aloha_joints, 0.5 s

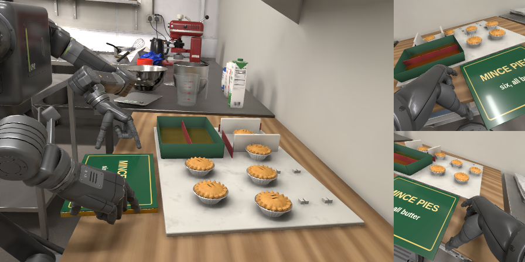R joints -33 46 41 118 82 -68 2, 305 -407 30, 0 42 -91, 100 2 0, 72, tips 16 -12 123, 15 105 124, 6 44 74, -10 41 65, -22 39 59. L joints 58 18 -91 131 14 -93 114, 301 -77 30, 1 -43 -90, -100 -2 0, 72, tips 16 12 123, 16 -106 124, 6 -44 75, -10 -40 66, -22 -39 60. Torso joints 316. Base. Camera 380 -929 375, 17 93 -33, 99 -15 7
[1.008, 0.314, -1.595, 2.287, 0.253, -1.617, 1.994, 0.75, 0.016, 0.012, 0.123, 0.016, -0.106, 0.124, 0.006, -0.044, 0.075, -0.010, -0.040, 0.066, -0.022, -0.039, 0.060, -0.568, 0.806, 0.713, 2.062, 1.431, -1.178, 0.037, 0.75, 0.016, -0.012, 0.123, 0.015, 0.105, 0.124, 0.006, 0.044, 0.074, -0.010, 0.041, 0.065, -0.022, 0.039, 0.059, 0.316, 0.000, 0.000, 0.000]

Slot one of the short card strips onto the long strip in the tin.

[1.007, 0.321, -1.594, 2.284, 0.253, -1.609, 1.991, 0.74, 0.015, 0.012, 0.123, 0.016, -0.106, 0.124, 0.006, -0.044, 0.075, -0.010, -0.040, 0.067, -0.021, -0.039, 0.060, -0.563, 0.808, 0.704, 2.064, 1.425, -1.175, 0.045, 0.74, 0.016, -0.012, 0.123, 0.015, 0.106, 0.124, 0.006, 0.044, 0.074, -0.010, 0.041, 0.066, -0.021, 0.040, 0.059, 0.316, 0.000, 0.000, 0.000]
